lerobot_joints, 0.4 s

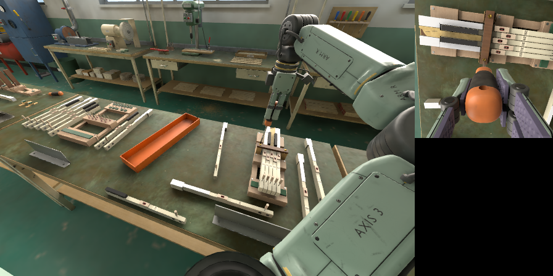R joints 45 119 -84 75 -63 103 117, 777 -26 244, -1 1 -100, -99 -13 0, 31. Torso joints 602. Base. Camera 236 29 539, 71 26 -66, 34 -94 0
{"j1.pos": 45.1, "j2.pos": 118.6, "j3.pos": -83.6, "j4.pos": 74.9, "j5.pos": -62.9, "j6.pos": 102.7, "j7.pos": 116.9, "grip.pos": 26, "t1.pos": 601.6, "forward.pos": 0.0, "left.pos": 0.0, "turn_left.pos": 0.0}

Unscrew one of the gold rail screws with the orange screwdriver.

{"j1.pos": 45.6, "j2.pos": 119.0, "j3.pos": -84.7, "j4.pos": 76.0, "j5.pos": -62.3, "j6.pos": 101.3, "j7.pos": 124.3, "grip.pos": 18, "t1.pos": 601.5, "forward.pos": 0.0, "left.pos": 0.0, "turn_left.pos": 0.0}
